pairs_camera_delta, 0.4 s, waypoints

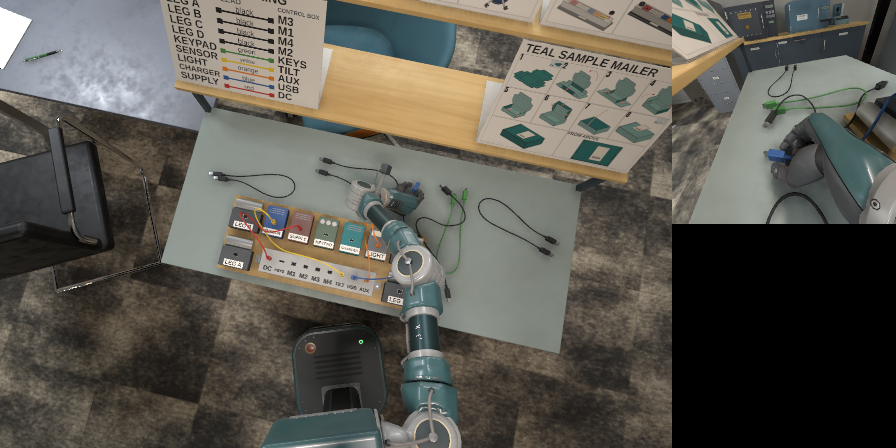R 242 -108 1315, 44 -42 79, 80 59 -14, 11, tips 16 28 125, 16 65 125, 6 44 75, -10 40 66, -22 39 59. Base. Camera 2155, -1 -16 -99

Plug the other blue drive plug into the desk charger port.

position x=+0 y=+0 z=-1 grip=-7 thumb thumb_x=-1 thumb_y=+6 thumb_z=+0 index index_x=+0 index_y=-3 index_z=+0 middle middle_x=+0 middle_y=+0 middle_z=+0 ring ring_x=+0 ring_y=+0 ring_z=+0 little little_x=+0 little_y=+0 little_z=+0 | base forward=+0 left=+0 turn_left=+0.0
